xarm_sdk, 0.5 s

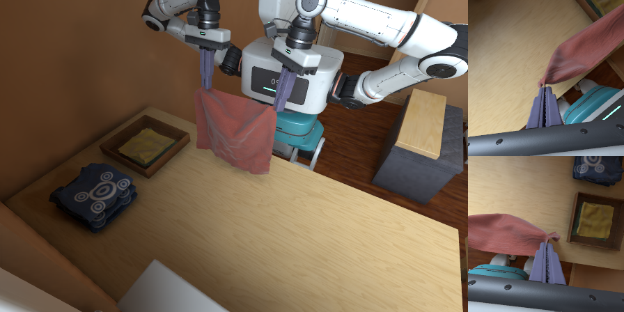R 304 -185 303, 17 0 -98, 0 -100 0, 2. L 305 66 305, 14 -10 -98, -55 -84 1, 2. Base. Camera 874 248 690, -61 -35 -71, -50 87 0
right.set_servo_cartesian([304.0, -185.3, 303.4, 179.9, -10.0, -0.1])
right.set_gripper_position(16)
left.set_servo_cartesian([305.3, 65.7, 305.0, 179.7, -10.0, -33.2])
left.set_gripper_position(14)
base.move(0.0, 0.0, 0.0)

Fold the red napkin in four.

right.set_servo_cartesian([310.0, -185.9, 287.0, 179.8, -10.0, -0.1])
right.set_gripper_position(36)
left.set_servo_cartesian([311.2, 66.4, 288.6, 179.6, -10.0, -33.2])
left.set_gripper_position(30)
